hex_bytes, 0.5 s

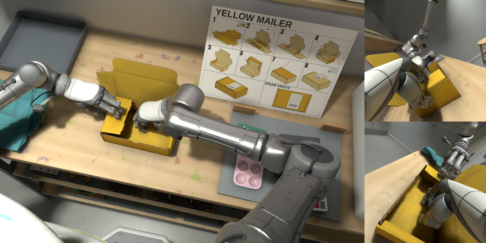R -82 951 435, 0 100 1, -97 -1 24, 26, tips 15 29 134, 25 71 135, 7 72 135, -11 43 71. L -208 895 460, 48 87 -11, -85 49 19, 47, tips 13 -19 134, 26 -82 135, 7 -82 135, -11 -43 72. Base. Camera 969, 2 90 44, 100 -2 0

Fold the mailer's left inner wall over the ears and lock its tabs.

800800800800800800BC27FF7FF80D8008008008008008008008008007FE7F282074B80F7F88E6800800800800800800800800800800800800800800800
